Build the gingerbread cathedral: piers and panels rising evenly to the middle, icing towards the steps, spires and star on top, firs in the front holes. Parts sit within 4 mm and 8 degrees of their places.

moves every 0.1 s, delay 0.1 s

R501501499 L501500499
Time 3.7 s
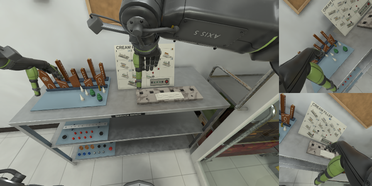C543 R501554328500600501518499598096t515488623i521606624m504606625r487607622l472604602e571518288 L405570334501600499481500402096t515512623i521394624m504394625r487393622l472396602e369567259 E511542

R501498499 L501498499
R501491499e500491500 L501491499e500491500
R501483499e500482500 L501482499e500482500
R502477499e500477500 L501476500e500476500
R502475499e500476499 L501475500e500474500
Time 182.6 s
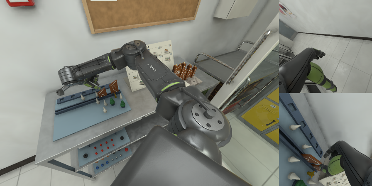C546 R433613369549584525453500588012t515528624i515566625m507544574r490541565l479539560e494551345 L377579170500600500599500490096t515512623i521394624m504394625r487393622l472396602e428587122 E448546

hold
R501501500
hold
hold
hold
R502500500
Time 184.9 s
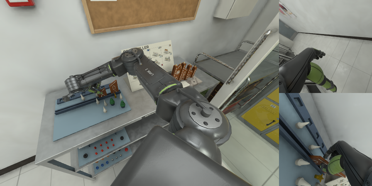C546 R433623370548584526454499589006t515532624i515562625m507544574r490541565l479539560e494557345 L377579170500600500599500490096t515512623i521394624m504394625r487393622l472396602e427587122 E448546

Ri501496500
Rt500504500i501496500
Rt500504500i501496500
Rt500504500i500496500
Rt499500500
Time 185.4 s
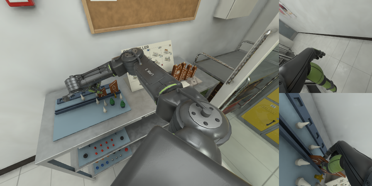C546 R433623370548584526454499589000t515536625i516557626m507544574r490541565l479539560e494557345 L377579170500600500599500490096t515512623i521394624m504394625r487393622l472396602e427587122 E448546

Rt500503499i500497499
Rt501508497i501493497m500500497r500500497l500500497
Rt501509497l501500497
Rt501509497i501492497m500500497r500500497
Rm500500497r500500497l501501498
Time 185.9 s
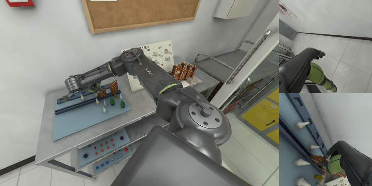C546 R433623370548584526454499589000t515538624i516556625m507544570r490541562l479540556e494557345 L377579170500600500599500490096t515512623i521394624m504394625r487393622l472396602e428587122 E448546

Rm500500497l500500498
Rm500500497r500500497l500500498
Rm500500497l500500498
R501496500m500500497r500501497l500501498
R501488500e500491501
R502481499m500500497r500501498l500501498e503485501
R504476499
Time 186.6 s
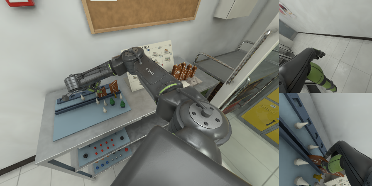C546 R433620370548584526454499589000t515538624i516556625m507544566r490541558l479541553e494554346 L377580170500600500599500490096t515512623i521394624m504394625r487393622l472396602e428587122 E448546

R513476496
R527476492m500501498r499501499l500501499
R540480489
R546484488
R548487491499501499500e541489508
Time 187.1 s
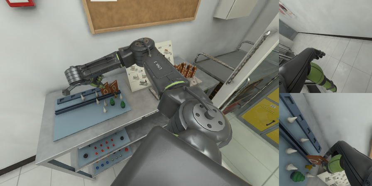C546 R446607367547584526454498589000t515538624i516556625m507545562r490542556l478542551e510547351 L377580170500600500599500490096t515512623i521394624m504394625r487393622l472396602e428587122 E448546

R549486497e545490506
R549486503
R549486508
R548487512
R547487515
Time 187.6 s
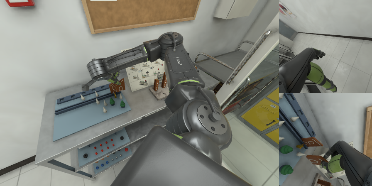C546 R473599367548584525454499589000t515538624i516556625m507545562r490542556l478542551e537545352 L377579170500600500599500490096t515512623i521394624m504394625r487393622l472396602e427587122 E448546

R546486517
R546486518
R545486519
R544486519
R545486519
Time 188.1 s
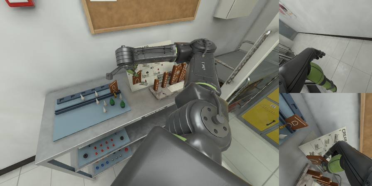C546 R497591377548584525455499589000t515538624i516556625m507545562r490542556l478542551e564551344 L377579170500600500599500490096t515512623i521394624m504394625r487393622l472396602e427587122 E448546

R545486519
R544487519
R544487520
R543488519e522520479
R539492517e519518481
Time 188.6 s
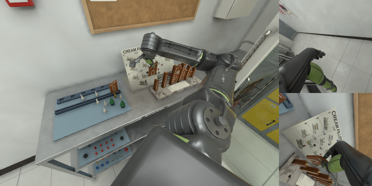C546 R522583388548584525455500589000t515538624i516556625m507545562r490542556l478542551e582561332 L377579170500600500599500490096t515512623i521394624m504394625r487393622l472396602e427587122 E448546

R530500514e514513485
R518508508
R508509504
hold
R500502500
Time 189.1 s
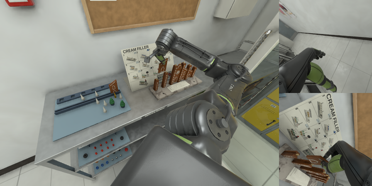C546 R534584393549584525455500589000t515538624i516556625m507545562r490542556l478542551e586564327 L377579170500600500599500490096t515512623i521394624m504394625r487393622l472396602e427587122 E448546

hold
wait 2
R499501500500499500500
R498501500
hold
hold
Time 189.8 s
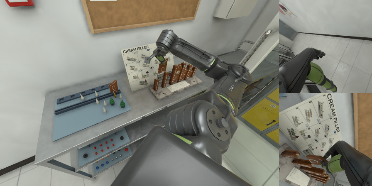C546 R533584393548584525454500589000t515538624i516556625m507545562r490542556l478542551e586564327 L377579170500600500599500490096t515512623i521394624m504394625r487393622l472396602e427587122 E448546

hold
R501504500501500501500
R502506500502500501500
R503507500502500501500t500507498
R502507500
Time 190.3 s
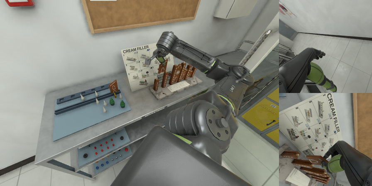C546 R534585393547584527454497589000t515538624i516556625m507545562r490542556l478542551e587565326 L377579170500600500599500490096t515512623i521394624m504394625r487393622l472396602e427587122 E448546

hold
hold
hold
R500502499501502501500
R500503498501504502500
R501505499
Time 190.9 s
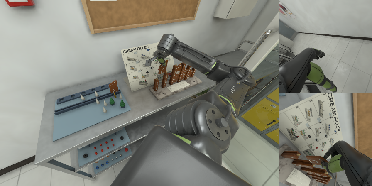C546 R534587393547584527456496590000t515537624i516556625m507545562r490542556l478542551e588566325 L377579170500600500599500490096t515512623i521394624m504394625r487393622l472396602e427587122 E448546

R500507500
R500509500
R500508500
hold
hold
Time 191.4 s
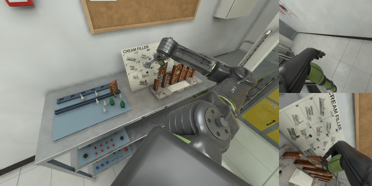C546 R535590393547584526457495590000t515537624i516556625m507545562r490542556l478542551e588566324 L377579170500600500599500490096t515512623i521394624m504394625r487393622l472396602e427587122 E448546

hold
R499506500
R499511500
R500513500
R500512500
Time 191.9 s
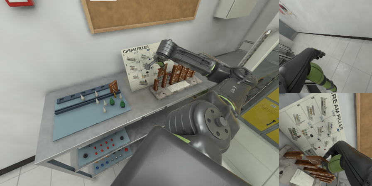C546 R534593393547584526457495590000t515537624i516556625m507545562r490542556l478542551e589566324 L377579170500600500599500490096t515512623i521394624m504394625r487393622l472396602e427587122 E448546

R500510499
R500507500e501504498
R500506500
R499506500
R499507500
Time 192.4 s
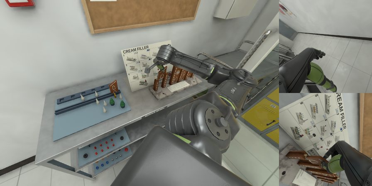C546 R535597393546584526457495590000t515537624i516556625m507545562r490542556l478542551e589567323 L377579170500600500599500490096t515512623i521394624m504394625r487393622l472396602e427587122 E448546

R500506500
R500505500
hold
hold
hold
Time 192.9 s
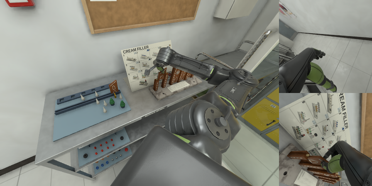C546 R534599393547584526457495590000t515537624i516556625m507545562r490542556l478542551e589567323 L377579170500600500599500490096t515512623i521394624m504394625r487393622l472396602e427587122 E448546

R500505500
R500511500499500500500
R500518501
R500524501
R500528500e500502499
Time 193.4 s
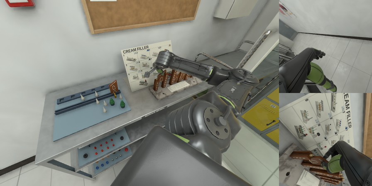C546 R535606393547585526457496590000t515537624i516556625m507545562r490542556l478542551e590567323 L377579170500600500599500490096t515512623i521394624m504394625r487393622l472396602e427587122 E448546

R500529500
R500524500500501501500
R500519500
R500513500500500500500
R500509500
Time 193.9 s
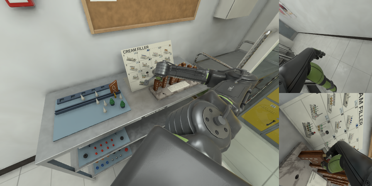C546 R535617393546585525458496591000t515537624i516556625m507545562r490542556l478542551e589567323 L377579170500600500599500490096t515512623i521394624m504394625r487393622l472396602e427587122 E448546

R500507500
R500506500
R500505500
R500504500
Rt501508498
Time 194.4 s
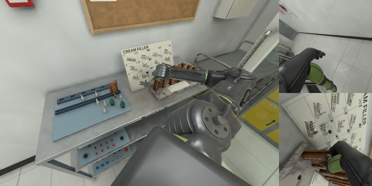C546 R535620393546585525458496591000t515537624i516556625m507545562r490542556l478542551e589566323 L377579170500600500599500490096t515512623i521394624m504394625r487393622l472396602e427587122 E448546

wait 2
Rt501504499i501496499
Rt500500499i500499500
Rt500498500i500502500
Rt500496500i499504500
Rt500492500i499508500m500500502r500499502l500499501
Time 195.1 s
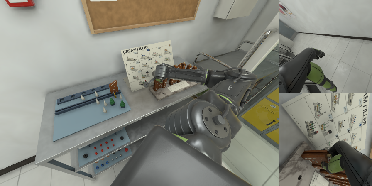C546 R535620393546585525458496590001t515536624i516557625m507545562r490542556l478542551e589566323 L377579170500600500599500490096t515512623i521394624m504394625r487393622l472396602e427587122 E448546

Rm500497504r501497503l501498505
Rm500500505r500499506l500499503
R499501500m500498505r500499504l501499505
Rm499500507l501499504
Rr500500502
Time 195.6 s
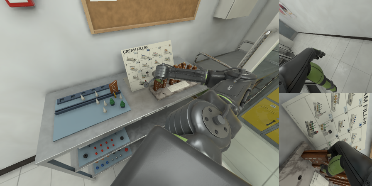C546 R535620393546585525458496591011t515528624i515565625m507543568r490540562l478540556e589566323 L377579170500600500599500490096t515512623i521394624m504394625r487393622l472396602e427587122 E448546

Rr500500502l500499502
Rm500501502r500500502
Rr500500502l500500501
R500496500r500500502
R500487500m500500501
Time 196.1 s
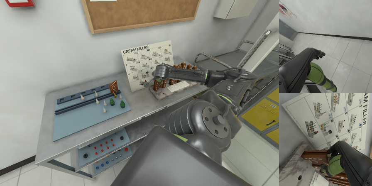C546 R534619393546585525458496590011t515528624i515565625m506544574r490540565l478539559e589566323 L377579170500600500599500490096t515512623i521394624m504394625r487393622l472396602e427587122 E448546

R500476500e502503497
R500464500e502505497
R496461499e498503502
R491465498e494497508
R480476497
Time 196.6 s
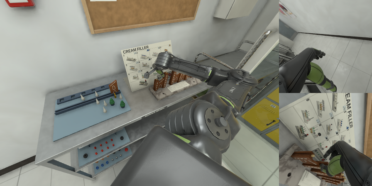C546 R533601392546585525458496591011t515528624i515565625m506543574r490540566l478539559e589567324 L377579170500600500599500490096t515512623i521394624m504394625r487393622l472396602e427587122 E448546

R465487495
R453496493500499499500
R448502492499499499500
R447503492499499499500
R447503491
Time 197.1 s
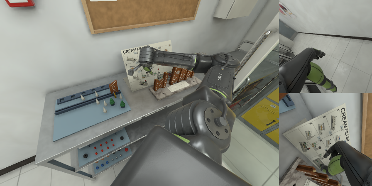C546 R509598389547585525456497590011t515528624i515565625m506543574r490540566l478539559e572555340 L377579170500600500599500490096t515512623i521394624m504394625r487393622l472396602e427587122 E448546

R447504491
R447503492499499499500
R447503492e446481518
R447503491500499500500e446483513
R447503491500498500500e445486508
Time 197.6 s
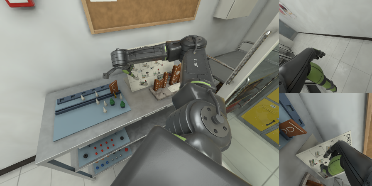C546 R480600384548584525455498589011t515528624i515565625m506543574r490540566l478539559e543545351 L377580170500600500599500490096t515512623i521394624m504394625r487393622l472396602e428587122 E448546

R447503491e445490504
R450504492499499500500
R454507493
R465511494500499500500
R480514496
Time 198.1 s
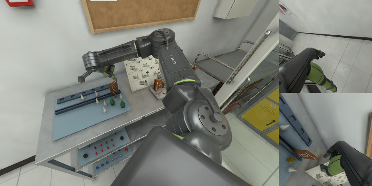C546 R454602379548584525454500589011t515528624i515565625m506543574r490540566l478539559e517542351 L377579170500600500599500490096t515512623i521394624m504394625r487393622l472396602e428587122 E448546

R491512499
hold
hold
R501501500
hold
hold
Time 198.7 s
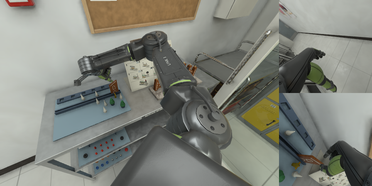C546 R451605379548584526453500588011t515528624i515565625m506543574r490540566l478539559e514544351 L377579170500600500599500490096t515512623i521394624m504394625r487393622l472396602e427587122 E448546

hold
R502501500
hold
R502500500
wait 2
R500507501
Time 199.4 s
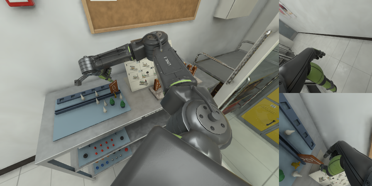C546 R452605379548584526453500588011t515528624i515565625m506543574r490540566l478539559e514544351 L377579170500600500599500490096t515512623i521394624m504394625r487393622l472396602e427587122 E448546

R501514501
R501518501500501500500
R501518501
R500515500e497504500
R501511500e498502500
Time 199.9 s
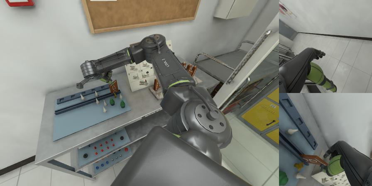C546 R452612380548584525454500589011t515528624i515565625m506543574r490540566l478539559e513547351 L377579170500600500599500490096t515512623i521394624m504394625r487393622l472396602e427587122 E448546

R501506500e499501500
Re500501500
hold
hold
Rt500504500i500495500
hold
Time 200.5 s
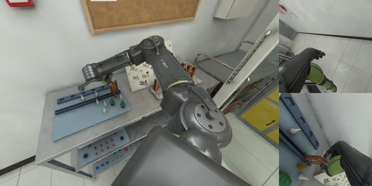C546 R452614380548584525454500589010t515529624i515564626m506543574r490540566l478539559e512548351 L377580170500600500599500490096t515512623i521394624m504394625r487393622l472396602e428587122 E448546

Rt500504500i500495500
Rt500503500i500495500
Rt500503500i501495500
Rt500503500i501494500
Rt500504500i501494500
